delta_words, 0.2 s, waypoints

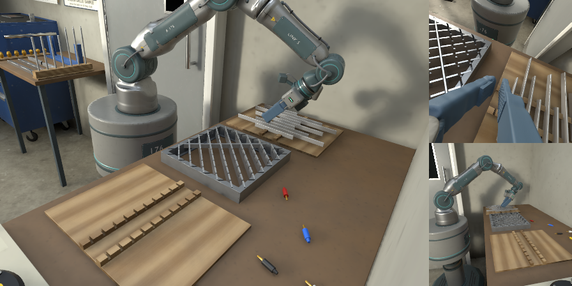R 202 370 902, -56 76 32, 50 1 87, 11. Base. Camera 1273, 3 47 88, 100 -6 0

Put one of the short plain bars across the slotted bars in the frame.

R right 28 down 15 away 22 cw 7 B500500500
